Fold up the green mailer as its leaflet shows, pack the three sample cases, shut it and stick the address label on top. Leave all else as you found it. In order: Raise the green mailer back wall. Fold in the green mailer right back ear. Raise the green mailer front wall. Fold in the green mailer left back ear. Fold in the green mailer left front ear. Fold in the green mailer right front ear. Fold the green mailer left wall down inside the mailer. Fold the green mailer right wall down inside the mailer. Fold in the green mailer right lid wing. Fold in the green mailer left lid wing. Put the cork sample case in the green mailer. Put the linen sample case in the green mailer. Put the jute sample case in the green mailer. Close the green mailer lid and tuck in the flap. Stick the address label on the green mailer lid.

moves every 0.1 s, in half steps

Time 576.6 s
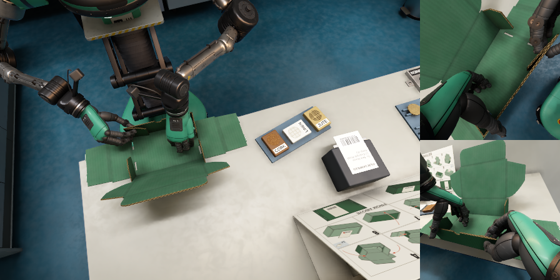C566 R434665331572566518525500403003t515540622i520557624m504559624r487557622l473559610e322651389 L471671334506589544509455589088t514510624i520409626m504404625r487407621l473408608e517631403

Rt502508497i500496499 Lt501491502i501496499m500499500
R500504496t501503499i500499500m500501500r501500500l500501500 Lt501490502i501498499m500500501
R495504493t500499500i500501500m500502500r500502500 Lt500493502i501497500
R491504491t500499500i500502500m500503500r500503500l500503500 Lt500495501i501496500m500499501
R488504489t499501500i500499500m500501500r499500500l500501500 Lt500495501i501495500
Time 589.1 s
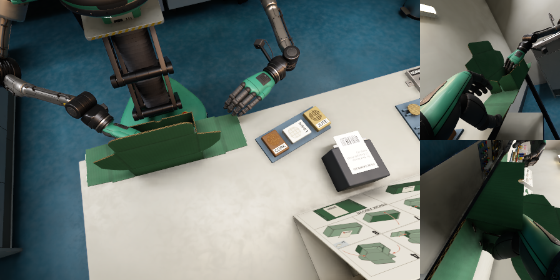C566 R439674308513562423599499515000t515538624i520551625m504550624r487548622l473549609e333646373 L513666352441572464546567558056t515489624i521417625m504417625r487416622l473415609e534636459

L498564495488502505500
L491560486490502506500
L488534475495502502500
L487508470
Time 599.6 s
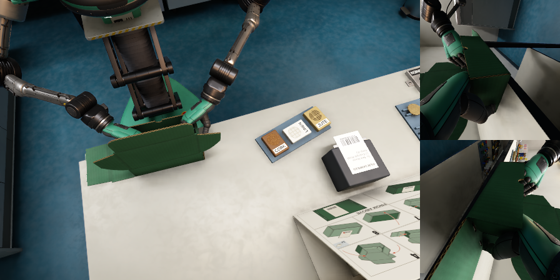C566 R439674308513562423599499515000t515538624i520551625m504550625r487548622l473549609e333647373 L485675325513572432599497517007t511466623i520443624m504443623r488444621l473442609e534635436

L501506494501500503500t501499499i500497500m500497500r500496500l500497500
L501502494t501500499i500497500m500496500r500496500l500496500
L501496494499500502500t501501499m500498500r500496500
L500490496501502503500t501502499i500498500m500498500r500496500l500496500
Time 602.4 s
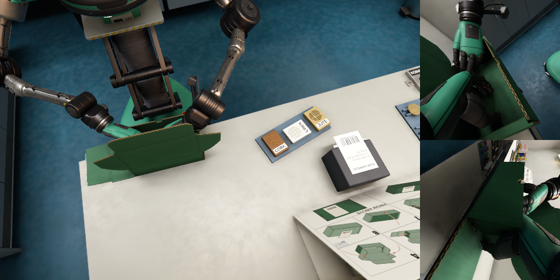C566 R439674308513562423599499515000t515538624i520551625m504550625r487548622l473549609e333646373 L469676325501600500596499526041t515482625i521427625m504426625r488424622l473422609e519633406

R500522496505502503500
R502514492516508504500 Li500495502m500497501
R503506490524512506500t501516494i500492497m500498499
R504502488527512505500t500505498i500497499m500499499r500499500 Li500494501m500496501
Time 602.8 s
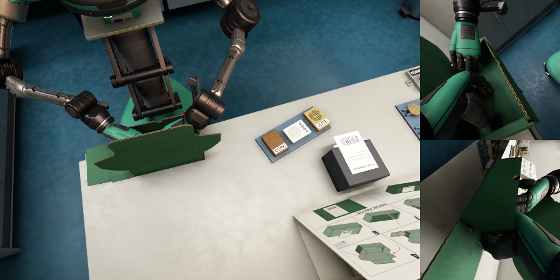C566 R439674307507570429600499510000t515538624i521551625m504550625r487549622l473549609e335646371 L469676325501600500596499526041t515482625i521427625m504425625r488424622l473422609e519633406

R503500490522508505500t500499500i500501500m500501500r500501500l500501500 Li500494501
R500498491514502503500t500499500m500501500r500501500 Li500494501
R499498493506496501500t500499500i500502500m500502500r500502500l500503500 Li500493501
R498498495503494499500t500498500i500502500m500503500r500503500
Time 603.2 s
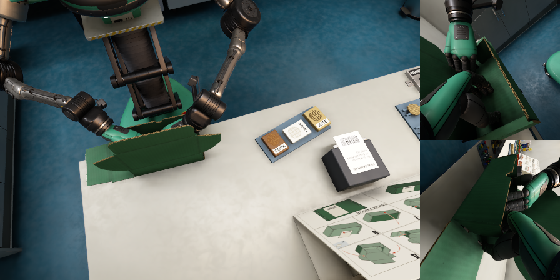C566 R439674307506576436600500510002t516535624i521553625m504552624r487550622l474550609e337644369 L470676325501600500597499526042t515482625i521426625m504424625r488424622l473422609e519633406

R498498495503494499500t500495500i500507500m500508501r500507500l499508500 Lm499498501
R498494495504494500500t500492500i500511500m500511501r500513500l499515500
R498488495504494502500t500499500i500504500m500504500r500507500 Lt500501499i499492501
R498478495505492503500t500496500i500505500m500505500r500508500l499515500 Li499492502
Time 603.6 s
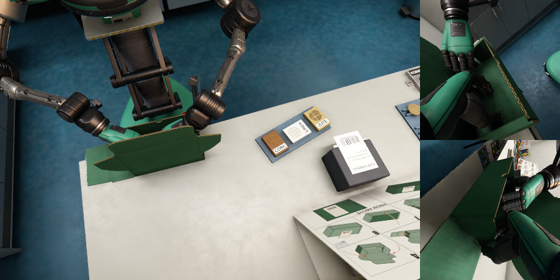C566 R438671307509577437599500514016t516530625i521561625m504561625r487561622l474564609e336643367 L470676325501600500597499526042t515482624i521426625m504424625r488424622l473422609e519633406

R497466494508490502500t500492500i500509500m500509500r500510500l499517499 Lt500501500
R494454494508488502500l500515499 Li500491502
R488446496511488501500t499500500i500501500m500501500r500501500l499505500
R479448500515494501500t500498500i500503500m500503500r500502500l499502500 Lt500499500
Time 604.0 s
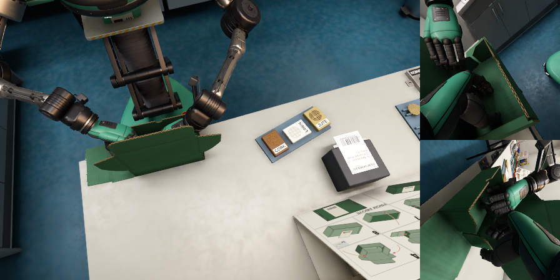C566 R436661307513581443597500522028t515524625i521568625m504568625r487569622l473578608e335637364 L470676325501600500597499526043t515483624i521426626m504423625r488424622l473422609e519633406

R468456505519504499500t500493500i500508500m500508500r500506500l499500501 Lm500499501
R455464512525514495500t500491500i500510500m500510500r500510500l499503501 Li499490501
R444470515532520495500
R439478517534522496500
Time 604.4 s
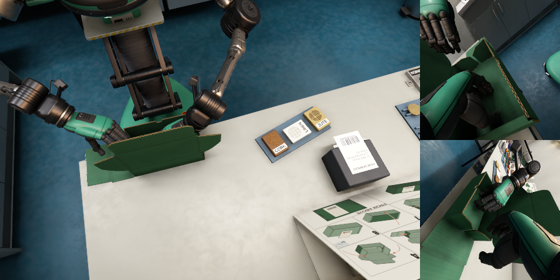C566 R428654311512589456599494514046t515517625i521577625m504577625r487578622l472580609e329633365 L470676325501600500597499526043t515482624i521426626m504423626r488424622l473422609e519633406

R439484517532522495500
R443490517531518489500t500495500i500505500m500505500r500505500l500504500 Li499489501m500500501
R446498516530516482500
R452504513527514476500l500504500
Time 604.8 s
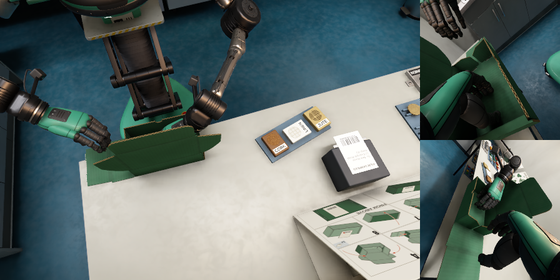C566 R414651317517596477598482496055t515512625i521582625m504582625r487583622l472584609e318629371 L470676325501600500597499526043t515482624i521426626m504423626r488424622l473422609e519633406

R458510511525510470500 Li499488500
R462516511525508470500
R462520511525510470500
R463524510523510469500 Lm500500501
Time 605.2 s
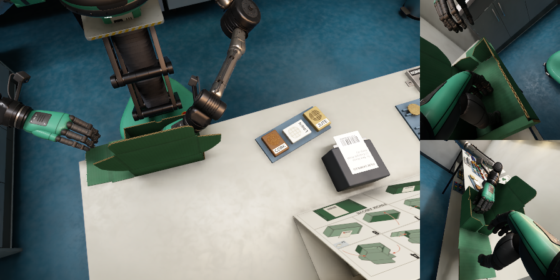C566 R406654321537592491591462484056t515511625i521583625m504583625r487583622l472586609e308627382 L470676325501600499597499526043t515482624i521424625m504424625r488424622l473422609e519633406

R465528506521510468500
R469534504518510467500
R474540502513510464500
R478546499509510462500 Lm500501501
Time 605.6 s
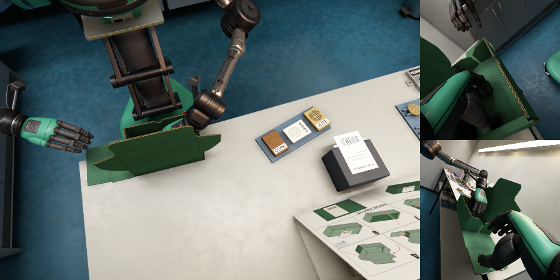C566 R400660322559580496577442473056t515511625i521583625m504583625r487583622l472586609e304630393 L470676325501600499597499526044t515482624i521423625m504424625r488424622l473422609e519633406

R481548497507510465500 Li500491501
R488534496504506480500e514544533
Re503512511
R502502496500500500500 Li500491501
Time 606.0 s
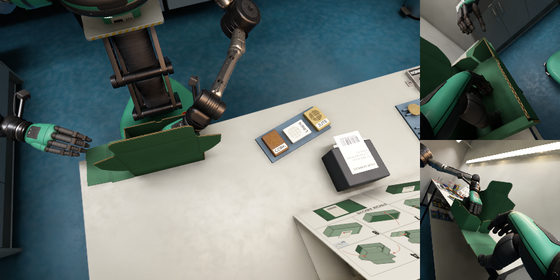C566 R398665322569572495568433469056t515511625i521583625m504583625r487583622l472586609e307640400 L470676325501600499597499526043t515482624i521423625m504424625r488424622l473422609e519633406

hold
R501508498500500500500 Li500492501
R498536495496498495500
R500562491493496492500
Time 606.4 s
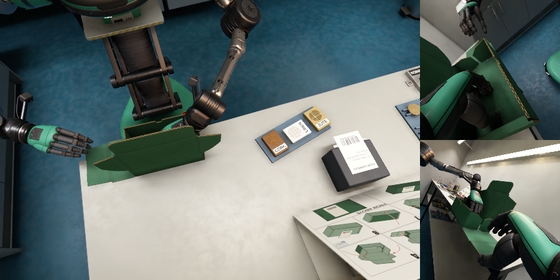C566 R398670322571570494566431471056t515511625i521583625m504583625r487583622l472586609e308642401 L470676325501600499597499526043t515482624i521423625m504424625r488424622l473422609e519633406

R509558487493496492500
R521534482496498495500e530526487 Li500493501
R527508476e519510478
R527488476e511500476
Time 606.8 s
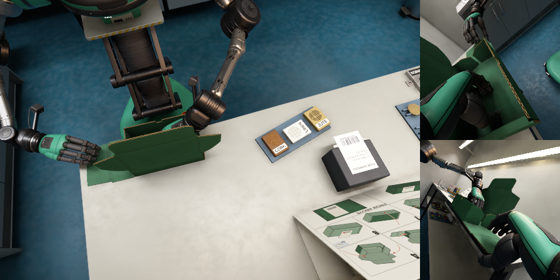C566 R402675318573568493564428474057t515511625i521583625m504583625r487583622l472586609e315649399 L469676325501600499597499526043t515482624i521424625m504424625r488424622l473422609e519633406

R520464484e497490480
R516444491e485478485
R520434497499498502500 Lm499500500
R529434502495496504500
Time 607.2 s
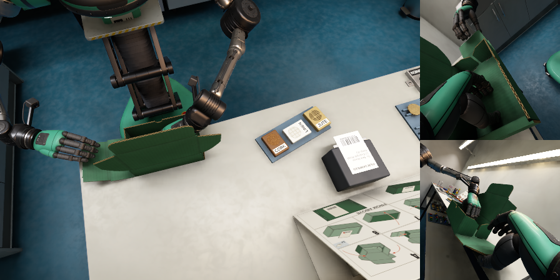C566 R406663317572569493565429476057t515510625i521583625m504583625r487583622l472586609e313645395 L469676325501600499597499526043t515482624i521424625m504424625r488424622l473422609e519633406

R536438506495494504500
R544444508495494504500
R551450507495494504500
R556456510493494505500e507482465 Li501494501
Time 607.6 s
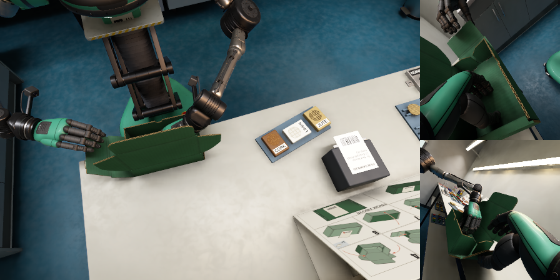C566 R416651319570571494569430481058t514509625i521583625m504583625r487583622l472586609e313641389 L469676325501600500597499526043t515482624i521423625m503424625r488424622l473422609e519633406

R562462511494494503500t501502500e513486464
R564470512494496503500 Lm501500500
R569476512494496503500t501503500
R570484513493494505500
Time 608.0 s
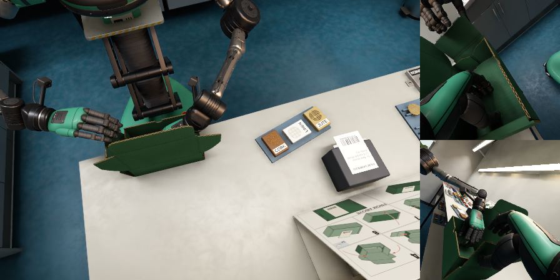C566 R430645322568573493572432488058t515510624i521583625m504583625r487583622l472586609e317639381 L470676324501600500596499526043t515482624i521423625m504425625r488424622l473422609e519633406

R570494513492492507500
R565506510492492507500 Li500495502
R555518507494494508500
R547526505495496509500
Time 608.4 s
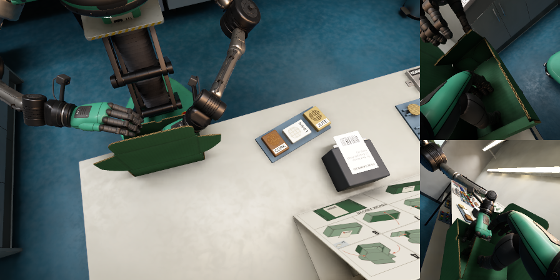C566 R442646325564577492577436495059t515509624i521583625m504583625r487583622l472586609e325640374 L469676324501600500596499526043t515482624i521424626m504425625r488424622l473422609e519633406

R533524502496498507500e517500484 Li499494501
R519520499t500505499
R510514498499500502500
R502508496 Li500494500
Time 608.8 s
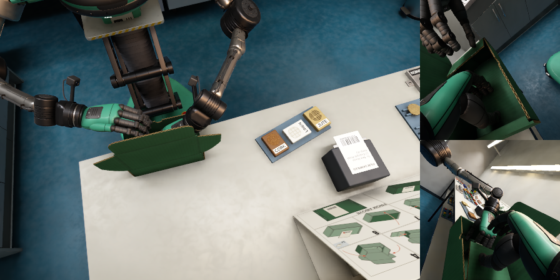C566 R445650325561578492579438497054t515513624i521583625m504583625r487583622l472586609e327640371 L469676325500600500596500526043t515482624i521424626m504425625r488424622l473422609e519633406

R471492487499500497500t501500500
R437480478498500492500i500498500m500498500r500498500l500498500
R414476470496498491500t500498501
R405480465498498492500t500501501i500498500m500498500r500498500l500497500 Li500496501
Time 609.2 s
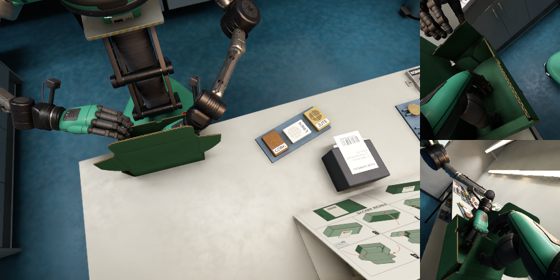C566 R432645321565575490576435499053t515513624i521581625m504581625r487582622l472584609e321639376 L470676325501600500596500526043t515482624i521423625m504425625r488424622l473422609e519633406

R403488457497498494500t500503501r500497500l500497500
R403498452497498496500t500509500i500496500m500498500
R400504449499498497500t500509499i500495500m500498500e476488519
R402512450499498497500t500509498i500494499m500496499e482488513
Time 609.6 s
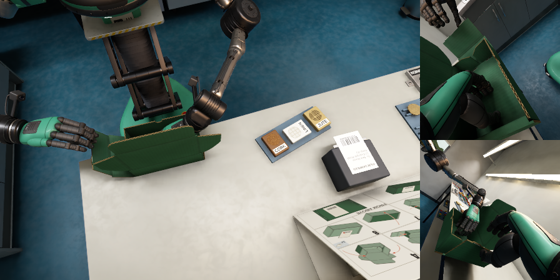C566 R411645313567573489574432501041t515522624i521577625m504579625r487579622l472581609e315637381 L469676325501600500596500526043t515482624i521424625m504425625r488424622l473422609e519633406

R420528455t500495500i500501500m500499500 Li500496501
R443548458
R475574466500500500500
R501588473
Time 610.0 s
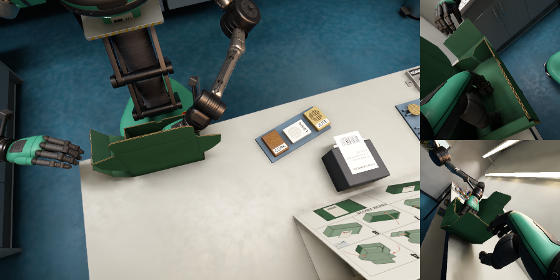C566 R401656306568572489573431501047t515517624i521578625m504578625r487579622l472581609e316640382 L469676324501600500596500526043t515482624i521424625m504425625r488424622l473422609e519633406

R509562484
R504524493t500499500
hold
hold
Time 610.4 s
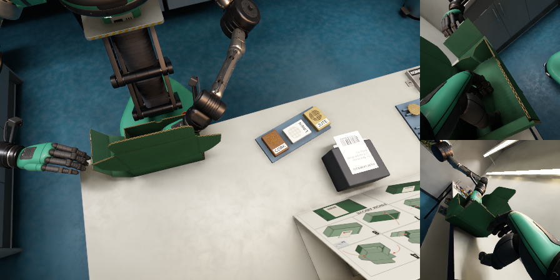C566 R402662305568572489573432501048t515516624i521578625m504578625r487579622l472581609e320643382 L469676324501600500596500526043t515482624i521424625m504425625r488424622l473422609e519633406

R526500503498500499500 Li500496500
R552500510496500498500e508508498
R565498514495500497500e512510495
R565496514495500497500 Li500497501
